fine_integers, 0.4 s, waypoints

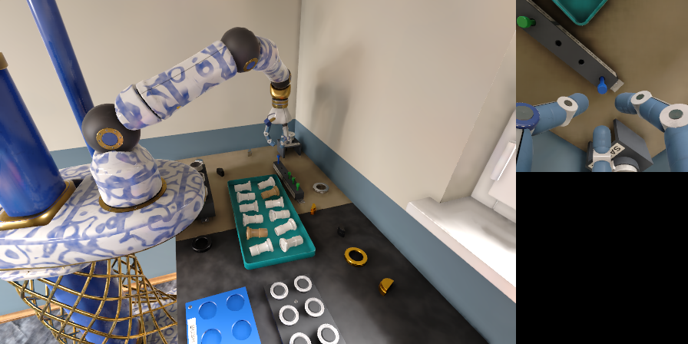R 510 352 906, -1 0 -100, -34 94 0, 30, tips 0 -23 146, 20 11 147, -20 11 146. Base. Camera 311 -570 1354, 10 84 -53, 99 -14 -3
50980,35224,90579,5333,-30900,-59,2988,0,-2301,14630,1962,1112,14686,-2024,1148,14634,0,0,0

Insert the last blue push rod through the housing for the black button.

50803,35300,85265,5228,-31093,-82,2978,0,-2309,14629,1968,1125,14682,-2036,1146,14630,-4,16,1
